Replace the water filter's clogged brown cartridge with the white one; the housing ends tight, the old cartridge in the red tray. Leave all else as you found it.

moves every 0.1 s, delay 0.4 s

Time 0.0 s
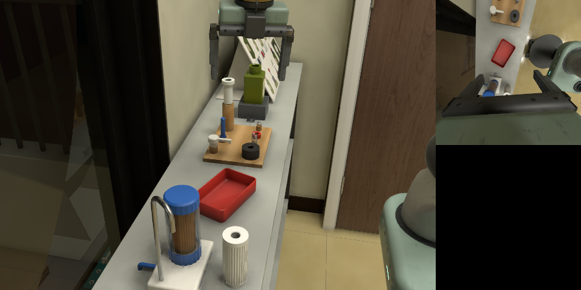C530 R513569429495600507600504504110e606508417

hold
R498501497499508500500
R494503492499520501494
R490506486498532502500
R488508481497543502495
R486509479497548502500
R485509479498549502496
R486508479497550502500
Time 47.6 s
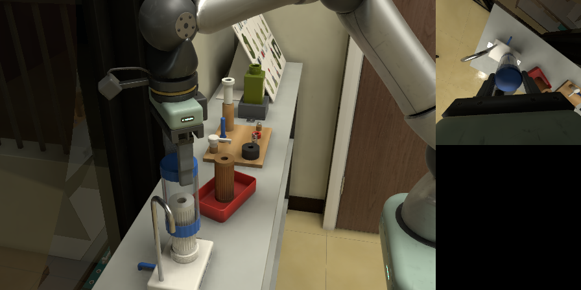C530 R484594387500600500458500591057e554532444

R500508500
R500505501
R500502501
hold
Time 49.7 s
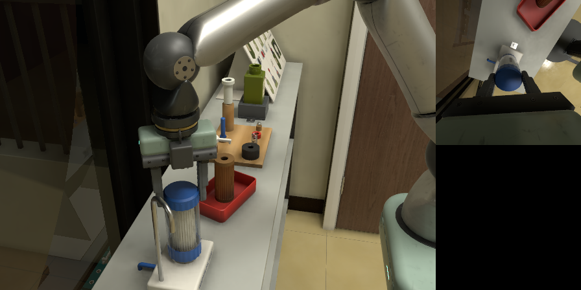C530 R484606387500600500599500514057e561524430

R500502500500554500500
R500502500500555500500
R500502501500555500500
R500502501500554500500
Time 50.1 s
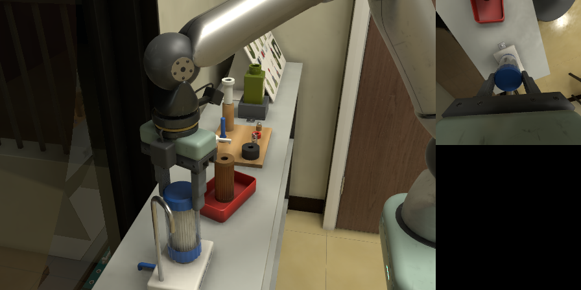C530 R484606387500600500578500437057e563521424

R500502501500554499500
R500502501500555499500
R500502501500555500500e500499494
R500502501501555500500
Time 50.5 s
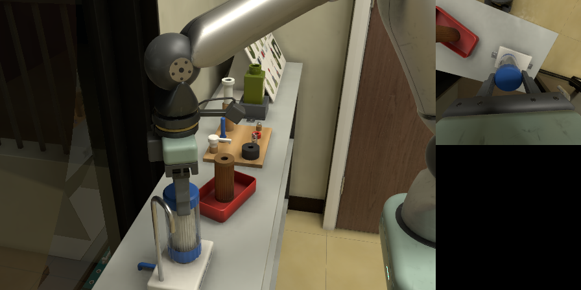C530 R485606387500600500507500400057e565520419

R500502501501554500500
R500502501501555500500
R500502501501555500500
R500502501500554500500
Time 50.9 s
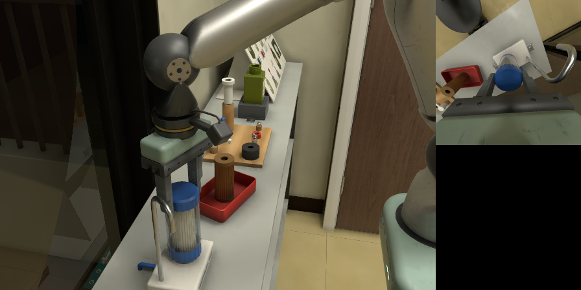C530 R485606387500600500432500427057e566519415

R500502501500554499500
R500502501500555499500
R500502501500555499500
R500502501500551499500
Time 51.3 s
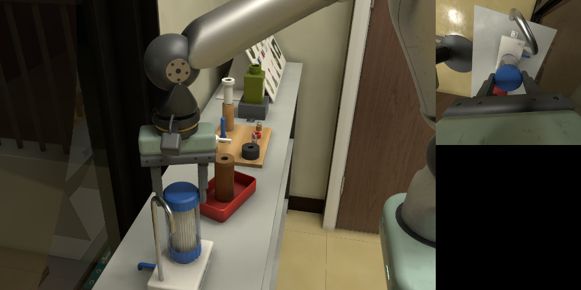C530 R484606387500600500400500500057e567519411

R500502501500532499500
hold
hold
hold
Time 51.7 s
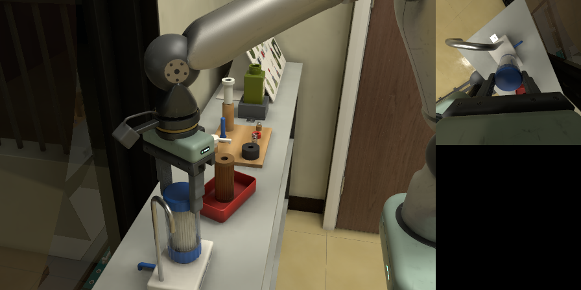C530 R484606387500600500431500573057e568519407

R500502501500501499511
hold
hold
hold
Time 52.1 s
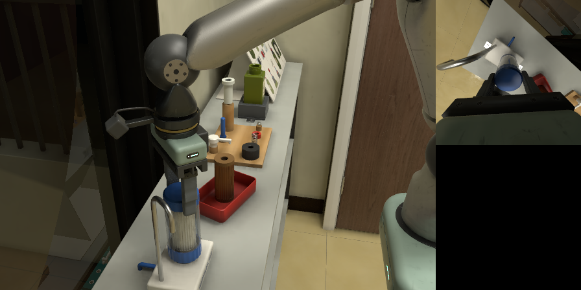C530 R484606387500600500454500589057e568519406

R500500499500493500500
R500500499500482500500
R500500500500469500500
R500500500500456500500
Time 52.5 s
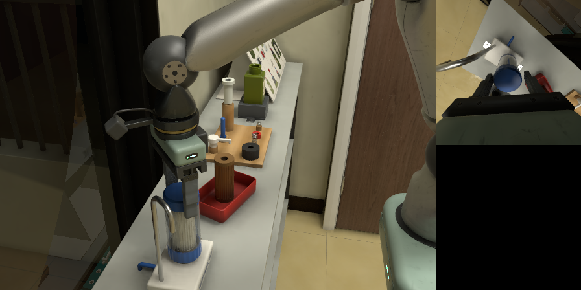C530 R484607387500600500455500589068e568519406

R500500500500449500500
R500500500500447500500e498501512
R500500501500446500500
R500500501499446500500
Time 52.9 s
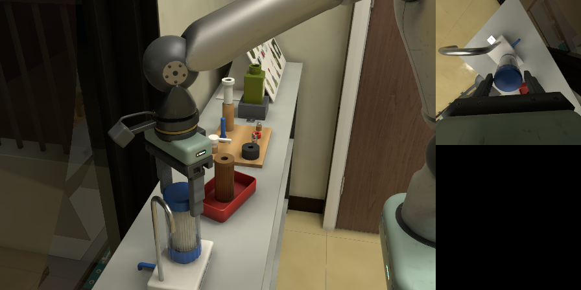C530 R484607387500600500427500568068e567519407

R500500499499446499500
R500500500500447500500
R500500500500447500500
R501499500500446500500
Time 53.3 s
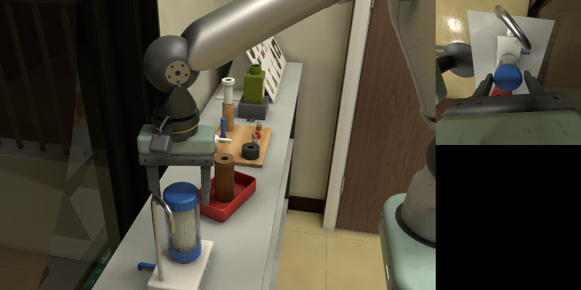C530 R484607387500600500400500494068e567519411

R500500500500446500500
R500500500500447500500
R500500500500446500500
R500499500500446499500
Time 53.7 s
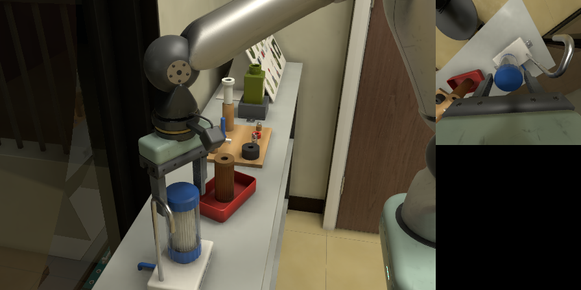C530 R484607387500600500436500423068e566520415

R500500500500447499500e495503513
R499500500500446500500
R500500500500446500500
R500500500500447500500
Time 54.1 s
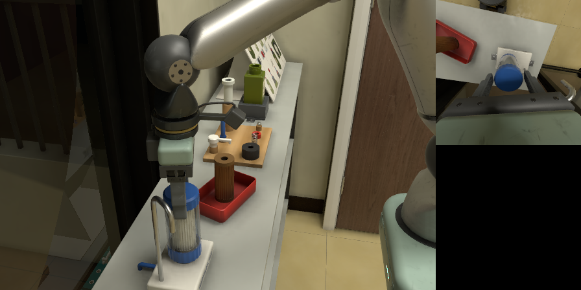C530 R484606387500600500513500401068e565520418

R500500501500447500500
R501500500500446500500
R500500499500446500500e494507516
R500500500500447500500
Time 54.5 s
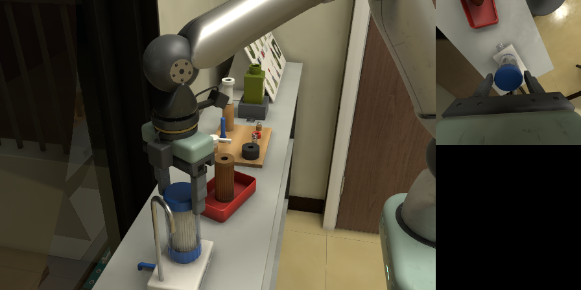C530 R484606387500600500581500442068e562521424

R500500501499447499500
R500500500500446499500
R499500500500446500500
R500500499499446500500
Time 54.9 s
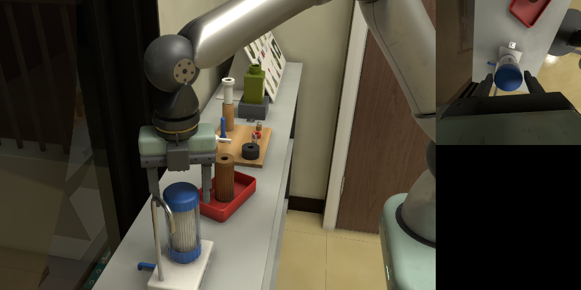C530 R484606387500600500598500520068e560524429

R500500500499447500500
R500500500500447500500
R500500500500446500500e490514518
R500500500500446500500
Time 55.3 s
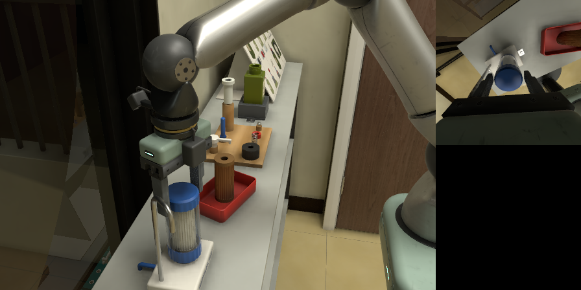C530 R484606387500600500552499585068e557527436

R500500501500459500500
R500500500500480500500
hold
hold
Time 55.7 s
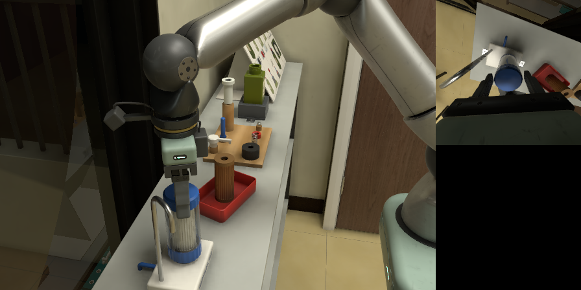C530 R484606387500600500474500596068e553532443

R500500499500501500460
R500500500500501500460
R500500500500500500460
R500500501500500500490
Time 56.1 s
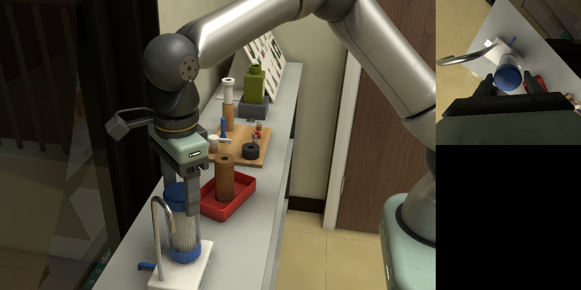C530 R484606387500600500448500585068e551535446

R500500501500506500490
R500500501500518500490
R500500501500532500500
R500501501500544500500
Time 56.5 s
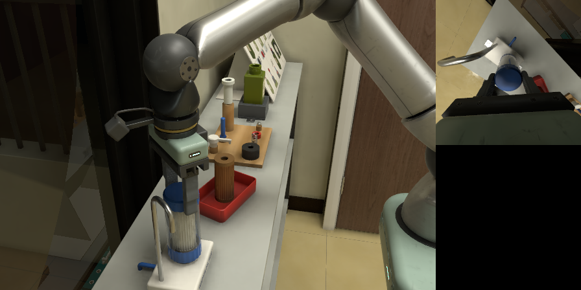C530 R484606387500600500448500586057e551535446

R500501501500551500500
R500501501500554500500
R500501501500555500500e508490486
R500501500501554500500
